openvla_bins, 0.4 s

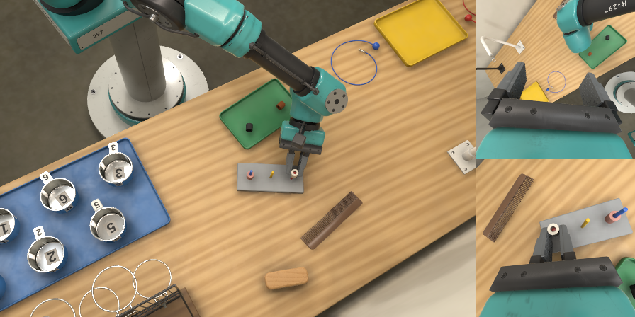R 132 23 1024, -16 93 32, -99 -17 -1, 16. L 196 -342 819, 18 84 50, -89 -8 46, 94. Camera 998, 7 -35 -93

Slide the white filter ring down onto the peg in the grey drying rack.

128 130 134 128 128 128 28 128 128 128 128 128 128 255
